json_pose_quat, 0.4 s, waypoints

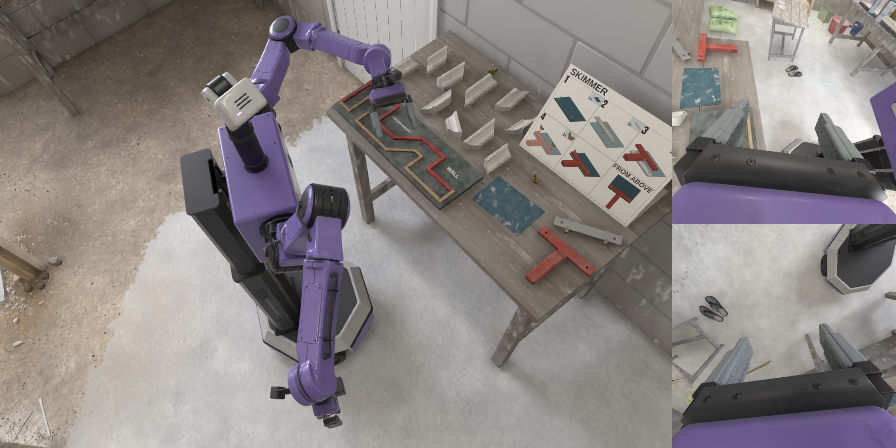R 76 -612 1116, 0 0 -100, 0 100 0, 94. L 454 63 1124, -2 -85 -52, -100 -3 8, 94. Base. Camera 203 -844 2266, 0 50 -87, 96 -25 -14
{"right": {"position": [0.076, -0.612, 1.116], "rotation": [0.001, 0.000, 1.000, -0.001], "gripper": 0.094}, "left": {"position": [0.454, 0.063, 1.124], "rotation": [0.366, 0.638, -0.594, 0.325], "gripper": 0.094}, "base": [0.000, 0.000, 0.000]}

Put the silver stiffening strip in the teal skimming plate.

{"right": {"position": [0.076, -0.613, 1.115], "rotation": [0.000, 0.000, 1.000, 0.000]}, "left": {"position": [0.456, 0.060, 1.123], "rotation": [0.366, 0.639, -0.595, 0.324]}, "base": [0.041, -0.004, -0.182]}
